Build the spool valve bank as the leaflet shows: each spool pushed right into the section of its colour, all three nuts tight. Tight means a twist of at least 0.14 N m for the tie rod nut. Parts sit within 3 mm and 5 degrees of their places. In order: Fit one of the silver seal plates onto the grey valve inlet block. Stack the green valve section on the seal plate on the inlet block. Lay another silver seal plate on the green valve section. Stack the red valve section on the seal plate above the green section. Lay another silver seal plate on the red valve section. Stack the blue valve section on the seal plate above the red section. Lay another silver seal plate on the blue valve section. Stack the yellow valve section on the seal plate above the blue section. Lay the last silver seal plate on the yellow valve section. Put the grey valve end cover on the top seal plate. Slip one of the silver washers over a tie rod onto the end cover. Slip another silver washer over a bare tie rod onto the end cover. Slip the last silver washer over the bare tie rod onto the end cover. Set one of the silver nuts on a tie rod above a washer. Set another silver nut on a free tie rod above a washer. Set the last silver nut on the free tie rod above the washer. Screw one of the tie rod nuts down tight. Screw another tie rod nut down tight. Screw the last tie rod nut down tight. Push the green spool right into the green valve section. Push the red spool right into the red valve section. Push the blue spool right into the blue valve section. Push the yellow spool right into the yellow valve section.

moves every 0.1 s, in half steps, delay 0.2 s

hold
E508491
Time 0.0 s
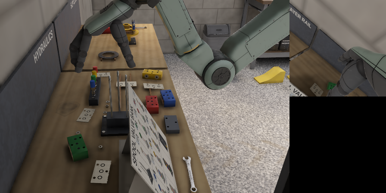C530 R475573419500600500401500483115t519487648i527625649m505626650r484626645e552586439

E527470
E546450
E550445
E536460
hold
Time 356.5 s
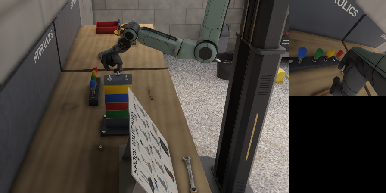C530 R459655581500600499425501566015t522532629i523580630m508553590r487549580e568609542

R478548596504542500500
R482544582503540502500
R487538557502532501500
R492528533502520501500
R496514514503510499500
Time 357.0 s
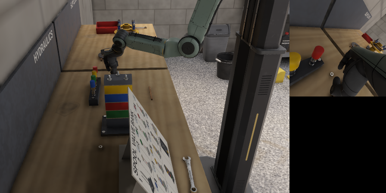C530 R454669606500600499456501590015t522532629i523580630m508553590r487549580e552606549

R499506502
R498500499502500501500
hold
R500502500t500502500i500499500
R498520499t500501500
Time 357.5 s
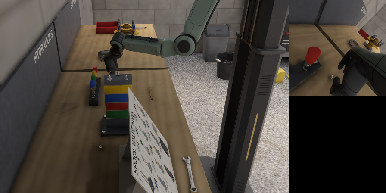C530 R453672609500600500462500592015t522532629i523580630m508553590r487549580e548605551

R496536500t501503499i501497499m500500498r500500498
R496526500t500502500i500498500m499500500r500499500
R498510499t500501500r500500499
R500518500m500500501r500500501
R500532500502498501500i500499500
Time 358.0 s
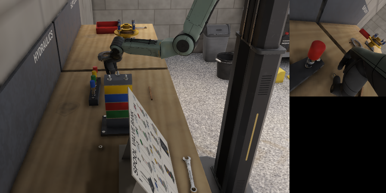C530 R452677609500600500462500592011t522535628i523577630m508553589r487548579e547605552

R500530500i500500501
R500518500
R500508500
Ri500500499
hold
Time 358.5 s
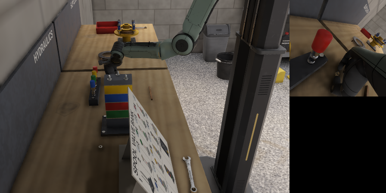C530 R452683609500600501461499592011t522535628i523577631m508553589r487548580e546604552

hold
hold
R500502500
Ri500501501
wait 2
R498504499
hold
Ri499501502
hold
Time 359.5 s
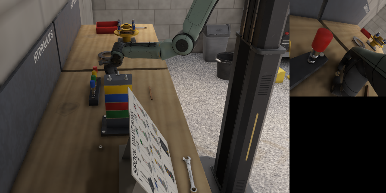C530 R452683609500600501461499592011t522535628i524577630m508553589r487548580e546604552

Rt500501500i500500501
R500502500t500505501i500496501
Rt500505500
Ri501495500
Ri501495500
Rt500501500i501495500
R501502498t500501500i500496500
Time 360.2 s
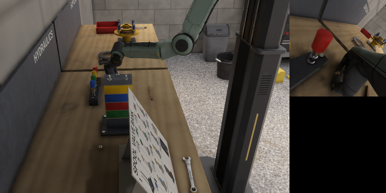C530 R452683609499600501461499592004t522540629i524572630m508553589r487548580e546604552

Rt500499500i499500500
Rt500501499i500499499m500500498r500500498
Rt501504498i501497498m500500496r500500496
hold
Rt501505498i501496499m500500496r500500496
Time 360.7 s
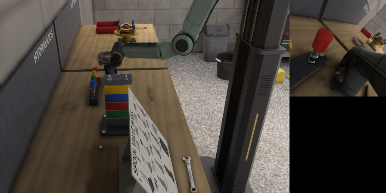C530 R452683609500600501461499592003t522539628i524569630m508553589r487548579e546604552

R500500500m500500496r500500497
R500494500t500504499m500500496r500500497
R500486500i500495499m500500496r500501497
R500470500t500504499i500495498m500500496r500501497
R500456500
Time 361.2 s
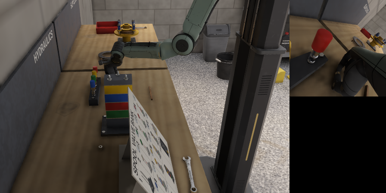C530 R452682609500600501461499592001t522541628i525569630m508553582r487549573e546604552

R500452500t501505498m500500497r500501497
R499456502
R499474502m500501498r500501498
hold
Rr500501499
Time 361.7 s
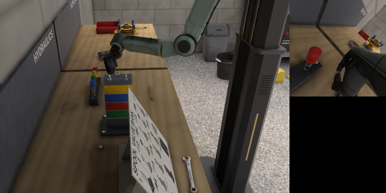C530 R452671609499600501461499592001t522541628i524568630m508553577r487550568e548605551

hold
R500498500
R500488500e500490500
R500474500e500472500
R500460500e500460500
R500454500e500458500
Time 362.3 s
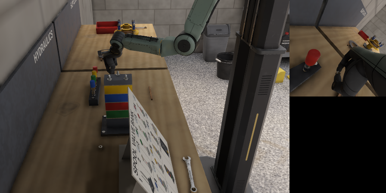C530 R452669609500600501461499592001t522541628i524568630m508554576r486551567e548604551

R501458498e500460500
R501470498e500464500
hold
hold
hold
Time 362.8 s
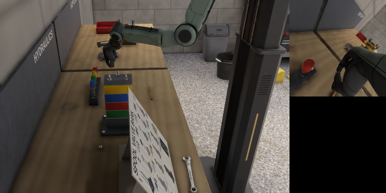C530 R452659609500600501461499592001t522541628i524568630m508554576r486551567e548594551

hold
hold
B497500500
B488500500
B476500500
R504496500499500502500 B465500499
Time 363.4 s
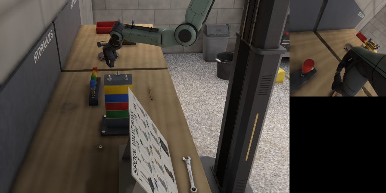C530 R452659609500600501461499592001t522541628i524568630m508554576r486551567e548593551

B456500499
B449500499
B446500500
B447500500
B450500499
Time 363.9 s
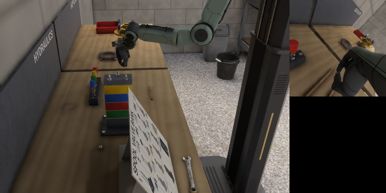C530 R473659611500600500461500592001t522541628i524568630m508554576r486551567e568593553

B456500499
B465500499
B476500500
B489500500
hold
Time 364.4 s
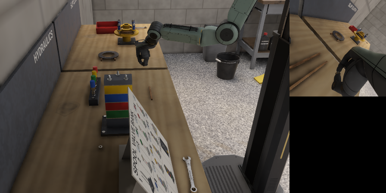C530 R499659614499600500461499592001t522541628i524568630m508554576r486551567e594593555

hold
hold
hold
hold
hold
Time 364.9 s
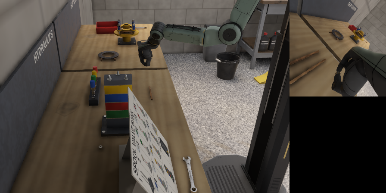C530 R501660614500600500461500592001t522541628i524568630m508554576r486551567e597593555

hold
R491490479500492500500
R485476454500482500500
R480462431500472500500
R474454413500466500500t501504499i501494497
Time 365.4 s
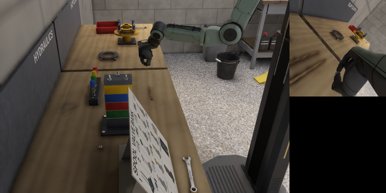C530 R501659613499600500461500592001t522541628i524568630m508554576r486551567e598593555

R467450405500464500500
R466452399498464499500
R467452398498464499500
R467452398500462500500
R468452396497464501500
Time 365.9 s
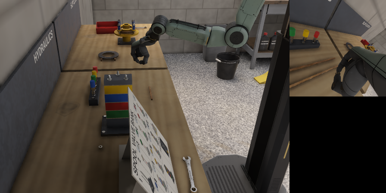C530 R493646588499600501433499575001t522540629i525568630m508554576r486551567e601595550

R468454396497464501500
R466456395498464499500
R466456395498466499500
R464456394497466501500
R465458392498464499500
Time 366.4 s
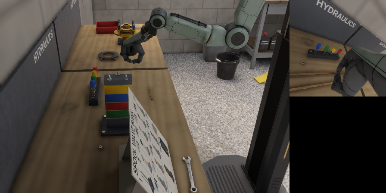C530 R485633560499600501412499548001t522540629i525568630m508554576r486551567e598594545

R467460393498464499500
R467462393498464499500
R467462393498464499500
R467466393498462499500
R468470391498460499500
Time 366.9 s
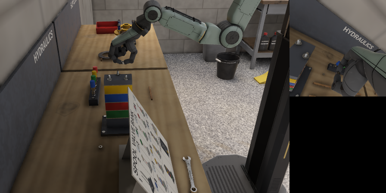C530 R477623533499600501402499519001t522540629i525568630m508554576r486551567e588591540

R469474394497460501500
R473482408497462501500
R479494428498466499500
R487510458498476499500
R494522483497486501500
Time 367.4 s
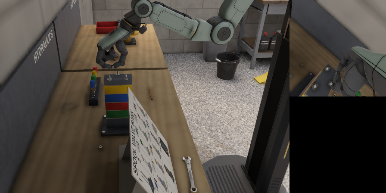C530 R468614501500600501402500479001t522540629i525568630m508554576r486551567e575584532

R498516496
hold
hold
hold
R502506501
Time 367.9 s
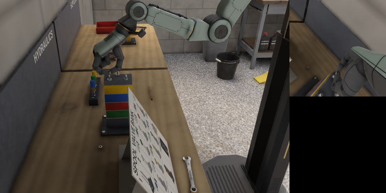C530 R466617495500600500406500467001t522540629i525568630m508554576r486551567e573582531

R502508501502500501500
R502508501
R500506500
R500506500
R500506500
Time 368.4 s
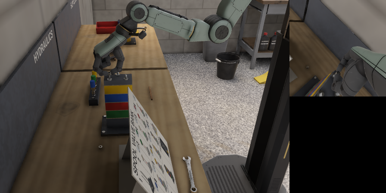C530 R466618495500600500406500467001t522540629i525568630m508554576r486551567e573583531

R500506500
R500506500
hold
hold
hold
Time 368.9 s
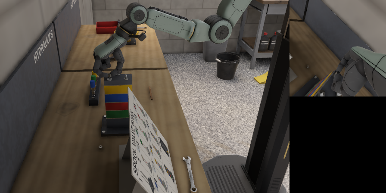C530 R466620495500600500406500467001t522540629i525568630m508554576r486551567e574583531

R502502501
R502504501
R500506500
R500508500500504500500
R502504501500522500500
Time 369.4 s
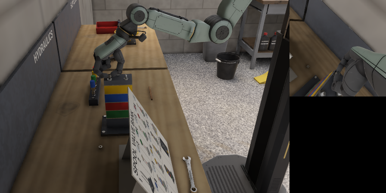C530 R466621495500600500406500467002t522540629i525568630m508554576r486551567e574583531

R503502502500544500500
R503502502500556500500
R503502502500562500500
R503502499500566500500
R503502499501568498500
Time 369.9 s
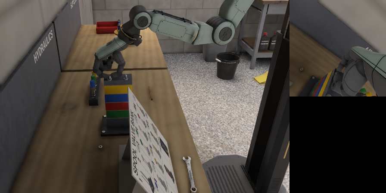C530 R466622496500600500400500501002t523540629i525568630m508554576r486551567e576584528

R504500500501570498500
R503500499500572500500
R503500499501574498500
R503500499501574498500
R503500499503570499500
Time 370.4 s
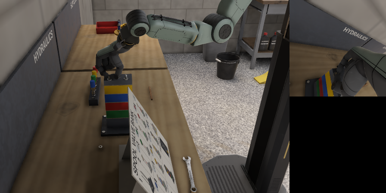C530 R467622496500600499418500557002t523540629i525568630m508554576r486551567e571579519

R503500499503558499500
R501500498501532498500
hold
hold
Rt499505498i501495497
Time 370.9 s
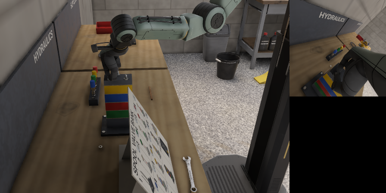C530 R467622496500600500461500592002t523540629i525568630m508554576r486551567e559566510

Rt500502499i501498499
Rt500499500i500500501
Ri500501500
Rt500499500
Rt500499500i499501499
Rt500498500i499502500
Rt500494500i499507500m500499502r500499502
Rt500495500i499508500m500499507r500498506
